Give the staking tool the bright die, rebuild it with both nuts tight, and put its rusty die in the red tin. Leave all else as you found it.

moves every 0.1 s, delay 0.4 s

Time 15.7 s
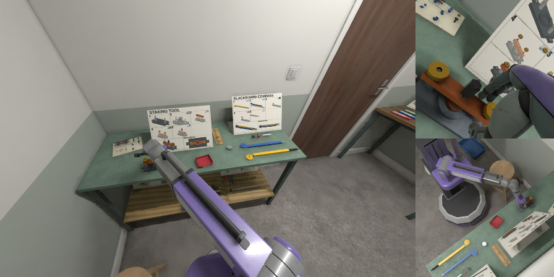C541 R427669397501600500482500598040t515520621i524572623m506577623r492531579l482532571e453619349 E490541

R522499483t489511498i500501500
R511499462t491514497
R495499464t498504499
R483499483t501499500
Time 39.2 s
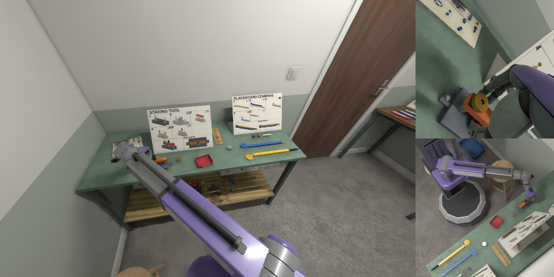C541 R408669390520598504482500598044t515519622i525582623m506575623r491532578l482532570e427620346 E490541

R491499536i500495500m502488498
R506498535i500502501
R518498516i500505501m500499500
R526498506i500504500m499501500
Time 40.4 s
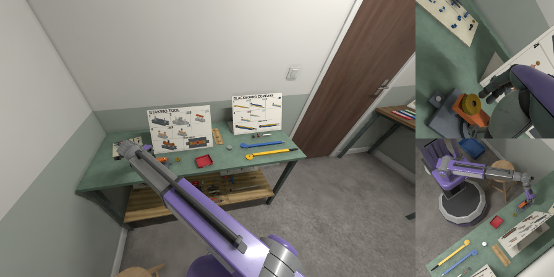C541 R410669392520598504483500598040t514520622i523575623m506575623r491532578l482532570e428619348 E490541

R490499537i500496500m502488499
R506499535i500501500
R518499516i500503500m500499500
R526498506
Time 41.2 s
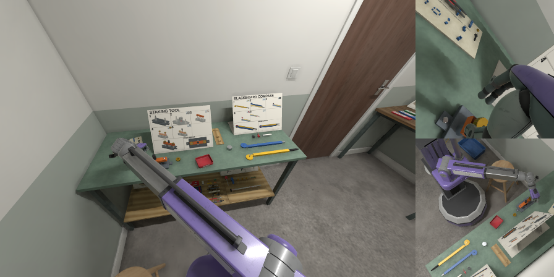C541 R403669398520598503483500599045t524514622i524575623m506574623r491532578l482532570e422619354 E490541

R483499483t501500500
R475499492t502498501i500491500
R475499495i500487500
R480499515t501499500i499488500m501492499
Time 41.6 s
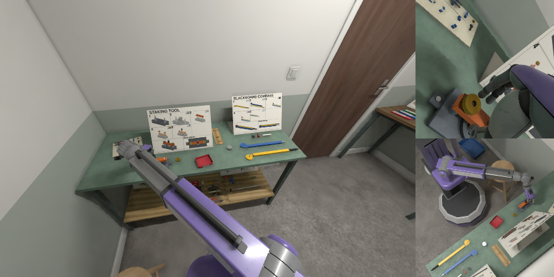C541 R409669392520598504483500598040t514520622i524575623m506575623r491532578l482532570e428619347 E490541

R491499537i500496500m501488498
R507498535i500501500
R519498516i500503500m500499500
R526498506i500503500m500501501
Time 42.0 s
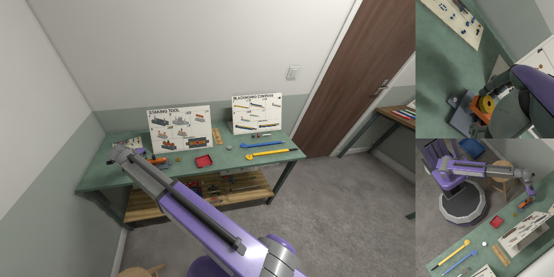C541 R402669388521598504483500599046t514520622i524577623m505585624r491532578l482532570e420619344 E490541

R527500503t492505500
R522500484t489510499m500501500
R512500464t490513498
R495499465t498504499
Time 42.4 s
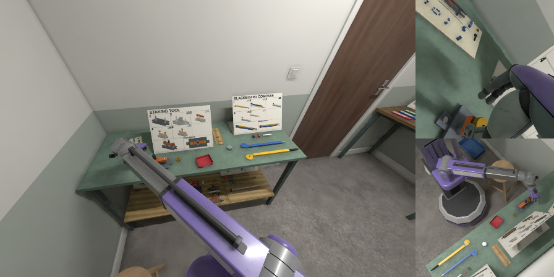C541 R403669398520598503483500599045t524514622i524574623m506574623r491532578l482532570e423619354 E490541

R483498483t501499500
R475499492i500491500
R475499495i500487500
R481499515t501499500i499488500m501492499
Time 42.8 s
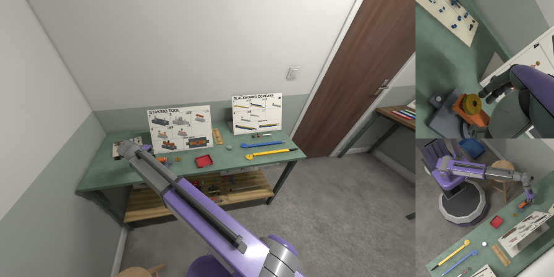C541 R409669392520598504483500598040t513521622i524576623m506575623r491532578l482532570e428619347 E490541

R491498537i500496500m501487498
R507498535i500501500m501494499
R518499516i500503500m500499500
R526499505t498503500m500502500
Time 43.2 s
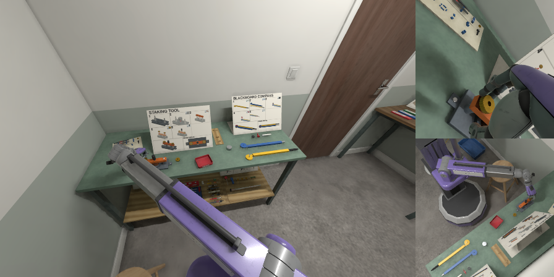C541 R401669388521598504483500599044t514520622i524575623m506584624r491532578l482532570e419619346 E490541

R527500503t492506500
R523499484t489510499m500501500
R512499463t490514498
R495499464t498505499
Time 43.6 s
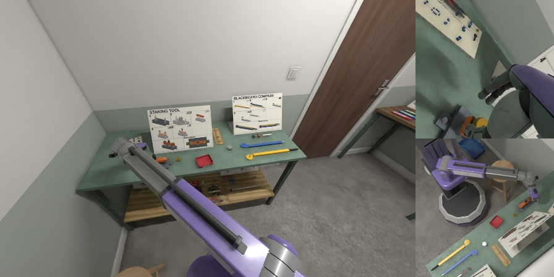C541 R403668398520598503483500599046t524514622i523574623m506574623r491532578l482532570e422619354 E490541

R483499483t501499500
R475500492
R475499495t502498500i501487500
R480499514t501499500i500488500
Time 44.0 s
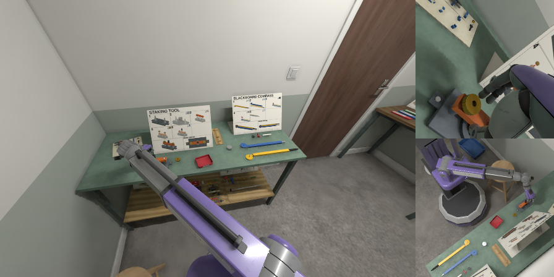C541 R410669392520598504483500598040t513521622i523575623m506575623r491532578l482532570e428619347 E490541

R491499536i500496500m501488499
R507499535i500501500
R518499517i500503500m500499500
R526498506m500501500
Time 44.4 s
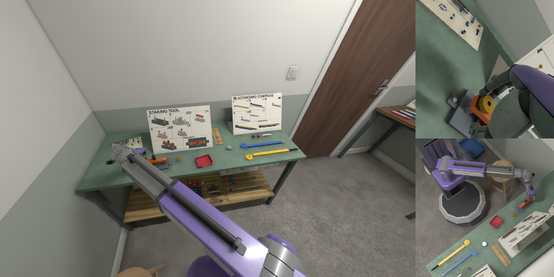C541 R401669388521598504483500599044t515520622i524575623m506583624r491532578l482532570e419619346 E490541

R528499503t492506500m500502500
R523499484t489510499
R512500463t490514498
R495499464t498504499
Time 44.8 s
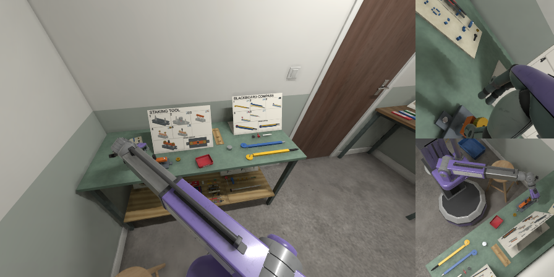C541 R403668398520598503483500599046t524514622i524575623m506574623r491532578l482532570e422619354 E490541

R483499482t501499500
R475499492i500491500
R477499493i500487500
R491499505t501499500i500488500m501492499
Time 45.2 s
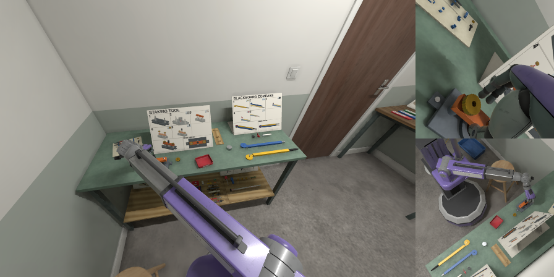C541 R409669392520598504483500598040t514521622i524575623m506576623r491532578l482532570e428619348 E490541

R508499519i500496500m501487498
R513499519i500501500m501488498
Ri500503500
Rm500501500
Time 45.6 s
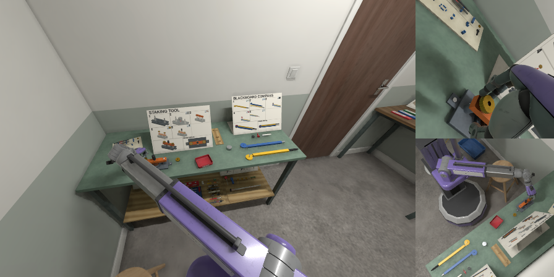C541 R402669388521598504483500599046t514520622i524577623m505586624r491532578l482532570e421619344 E490541

hold
Rm499503501
R507498494
R517498485
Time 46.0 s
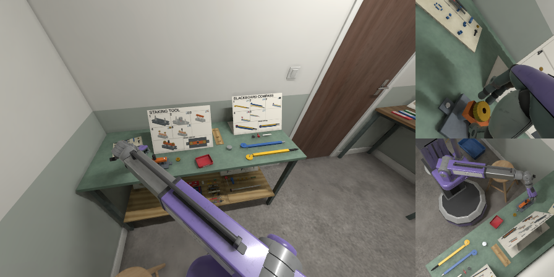C541 R404669393521598503482500598038t515520622i524574623m507572622r491532578l482532570e423619349 E490541

R515498482
R499499488
R483499493i498489500
R475499492i499485500
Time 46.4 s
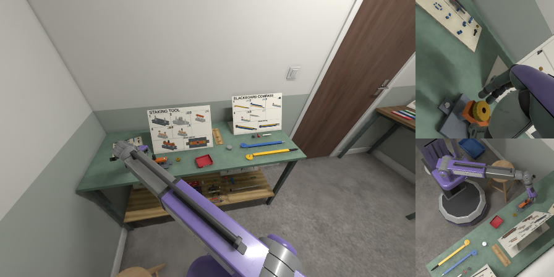C541 R405669393521598504483500598041t515520622i524575623m506575623r491532578l482532570e423619349 E490541

R476499503i499485500
R484499527i499489499m502489498
R499499538i499500500m501489498
R513499526i500504500m501497499
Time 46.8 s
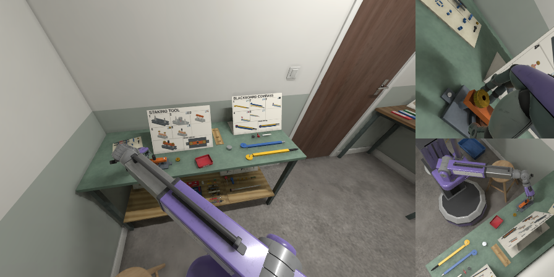C541 R405668388521598504483500599048t515520622i524583623m504582624r491532578l482532570e422619344 E490541

R523499509i501505500m500501500
R527499506i501503500
R525500495t490508499
R518500472t488512498
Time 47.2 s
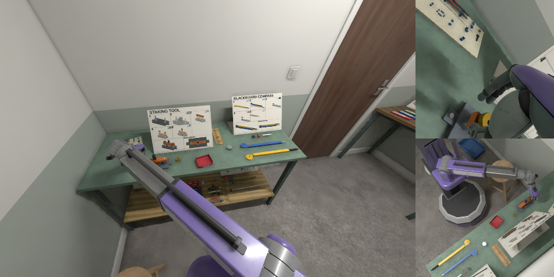C541 R400668398521598503483501598041t517517622i523571623m506574622r491532578l482532570e419619354 E490541

R503499461t495509498
R488498474t500501500
R478499489t502499501
R474499492t502498501i500488500
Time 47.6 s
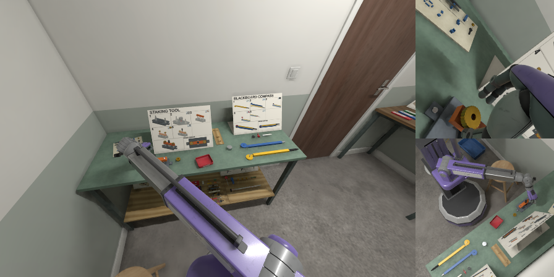C541 R409668397520598503483500599043t515517622i524575623m506575623r491532578l482532570e427619350 E490541

R477499503i500487500
R484499527t501499500i499491500m502489499
R499499538i500499500m501489499
R513499526i500503500m500497500
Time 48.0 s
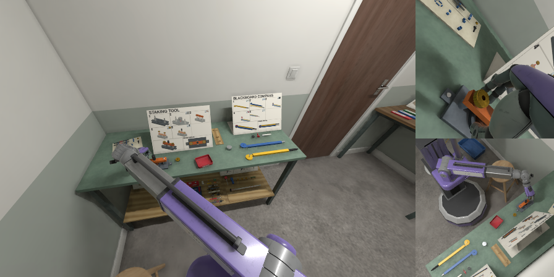C541 R405668388521598504483500599047t514521622i524583623m505582624r491532578l482532570e422619344 E490541

R523498509m500501500
R528499506t496505499
R525500495t490508499
R518500472t488513498
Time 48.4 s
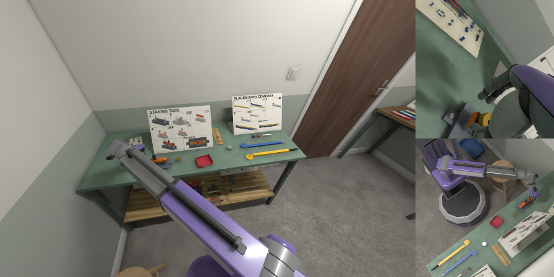C541 R400668398521598503483501598042t517517622i524573623m507574623r491532578l482532570e419619354 E490541

R502499461
R488498473t500501500
R478499489t502498501
R474499492t503498501i501488500
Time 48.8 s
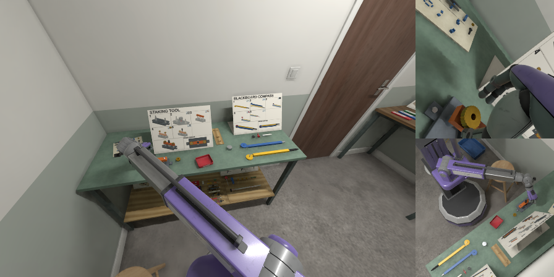C541 R408668398520598503483500599046t517514623i524575623m507575623r491532578l482532570e426619354 E490541

R477499503i500487500
R485499527m501489499
R499499538i499500500m500489498
R513499526i500503500m500498499
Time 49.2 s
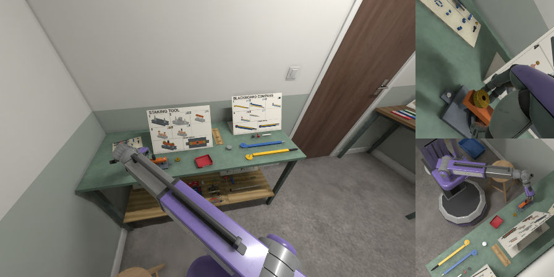C541 R406668389521598504483500599046t513521622i524585623m506579623r491532578l482532570e424619344 E490541

R523498510m500501500
R528499506t495504499
R525500494t489507499
R518500471t488513498
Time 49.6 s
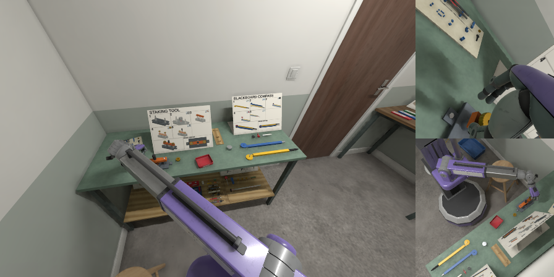C541 R400668398521598503483501598041t517517623i523573623m507573622r491532578l482532570e419619354 E490541

R503499461t495509498
R489498474t500501500
R479499489499500503500t502499500
R475499492498499509500t503498501i500488500
